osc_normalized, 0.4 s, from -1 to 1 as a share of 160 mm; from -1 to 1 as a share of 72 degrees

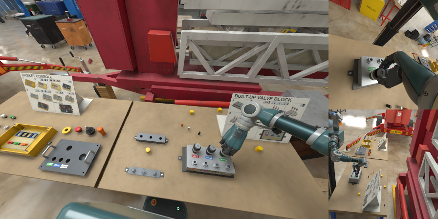R 397 -264 148, 0 1 -100, -88 47 0, 24, tips 15 24 124, 23 63 125, 7 62 126, -10 40 66, -21 39 60. Base. Camera 130 10 698, 64 13 -76, 19 -98 0

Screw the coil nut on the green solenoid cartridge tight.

[0.001, 0.005, 0.005, 0.011, 0.006, -0.636, 0.91, 0.008, 0.086, -0.025, -0.005, -0.051, -0.014, -0.007, -0.049, -0.015, 0.000, 0.003, -0.031, 0.007, 0.006, -0.033, 0.001, 0.000, 0.001]
